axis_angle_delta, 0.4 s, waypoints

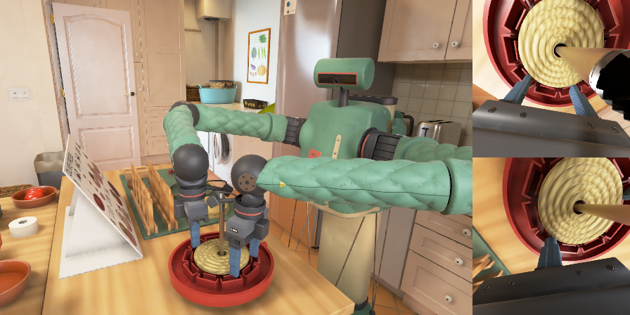R 826 110 66, -2 5 -100, 31 95 4, 0. L 775 242 65, 2 -4 -100, -94 -34 0, 76. Base. Camera 1150 674 476, -60 -75 -28, -79 62 2

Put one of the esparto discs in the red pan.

right position: 0.2 -0.6 0.5; rotation: 0.78 0.60 0.17 0.4
left position: -0.2 0.7 0.6; rotation: -0.76 -0.30 0.58 0.6; gripper: 7.6
base: 0.0 0.0 0.0
